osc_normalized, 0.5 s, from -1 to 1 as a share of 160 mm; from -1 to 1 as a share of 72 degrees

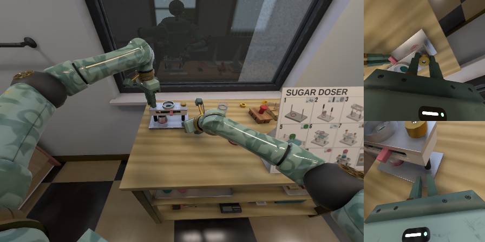R 622 176 31, 44 64 -62, 81 -58 -2, 14. L 597 337 124, 1 -1 -100, 41 91 -1, 25. Base. Camera 208 33 438, 69 27 -67, 37 -93 0

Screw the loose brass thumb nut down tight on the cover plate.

[0.000, 0.000, 0.000, 0.000, 0.000, 0.000, 0.74, -0.002, 0.005, -0.008, 0.011, -0.014, -0.776, 1.00, 0.000, 0.000, 0.000]
